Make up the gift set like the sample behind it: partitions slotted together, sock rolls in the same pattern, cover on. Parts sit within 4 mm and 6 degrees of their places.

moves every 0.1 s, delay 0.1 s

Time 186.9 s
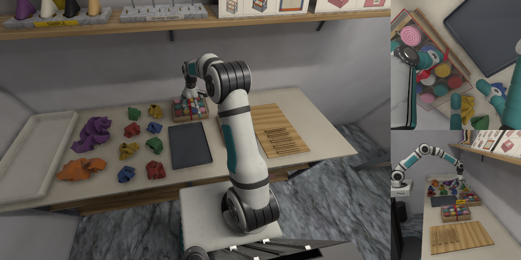C554 R494662423500600500401500484066t500459646i613464629m524533646r476534646l387464629e523557334

hold
R501499500
hold
hold
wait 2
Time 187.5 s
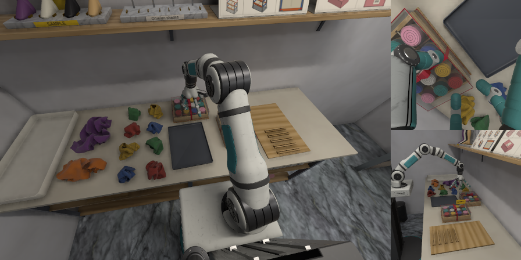C554 R494662423500600500401500484066t500459646i613464629m524533646r476534646l387464629e523557335

hold
hold
hold
hold
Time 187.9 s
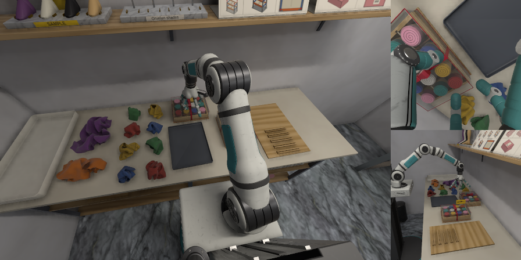C554 R494662423500600500401500484066t500459646i613464629m524533646r476534646l387464629e523557335

hold
